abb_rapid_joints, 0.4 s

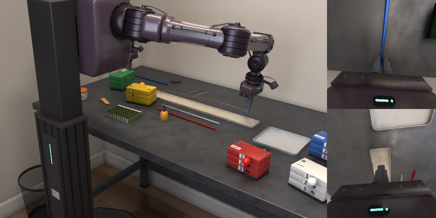R joints 76 67 -89 80 -76 3 11, 482 -420 859, 0 12 -99, -100 -2 0, 0. L joints 90 31 -133 48 -55 27 -153, 606 379 814, 0 0 -100, -100 -3 0, 7. Torso joints 738. Base. Camera -856 -1112 1502, 70 59 -40, 65 -76 1
T_ROB_R: MoveAbsJ [75.9,67.1,-88.7,79.9,-75.8,3.5,11.0], vmax, fine, tool0;
T_ROB_R: g_MoveTo 0.0;
T_ROB_L: MoveAbsJ [90.2,31.3,-132.9,48.1,-54.9,27.1,-152.9], vmax, fine, tool0;
T_ROB_L: g_MoveTo 7.5;
Set_torso [738.2];
Set_base [0.0,0.0,0.0];

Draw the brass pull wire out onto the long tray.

T_ROB_R: MoveAbsJ [72.8,64.5,-90.5,80.1,-72.0,-3.7,13.9], vmax, fine, tool0;
T_ROB_L: MoveAbsJ [90.1,31.3,-132.9,48.0,-54.9,27.2,-152.9], vmax, fine, tool0;
T_ROB_L: g_MoveTo 0.1;
Set_base [-0.1,0.0,0.0];
